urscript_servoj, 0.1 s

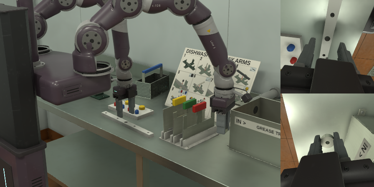R joints 37 48 30 75 -1 27 -141, 411 -456 901, 1 -1 -100, 97 26 0, 29. L joints -28 53 27 94 -1 5 -65, 372 25 841, 0 0 -100, -100 6 0, 53. Torso joints 820. Base. Camera -707 -1257 1494, 64 70 -32, 73 -68 -2
servoj([0.6469, 0.8329, 0.5238, 1.3047, -0.0152, 0.4648, -2.4678]) # right
rq_move(177) # right
servoj([-0.4817, 0.9272, 0.4700, 1.6492, -0.0215, 0.0908, -1.1275]) # left
rq_move(112) # left
set_torso([0.820])
set_base([0.000, 0.000, 0.0000])

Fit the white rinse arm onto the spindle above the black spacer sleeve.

servoj([0.5600, 0.6939, 0.5656, 1.4364, -0.0058, 0.4431, -2.3907]) # right
rq_move(254) # right
servoj([-0.4881, 0.9263, 0.4720, 1.6510, -0.0079, 0.0878, -1.1340]) # left
set_base([0.000, 0.000, -0.0001])
